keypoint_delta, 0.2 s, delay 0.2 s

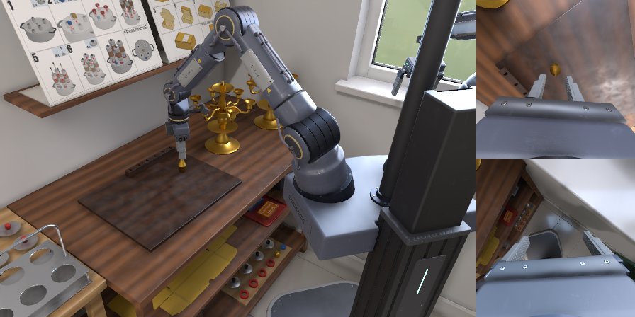R 592 495 1199, -2 97 26, 100 0 8, 110. L -176 705 1127, 0 100 0, 29 0 -96, 41. Base. Camera 799, 2 54 84, 100 -3 0

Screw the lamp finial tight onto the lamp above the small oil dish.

R500500500 L500503500501500500501500500 B500500500
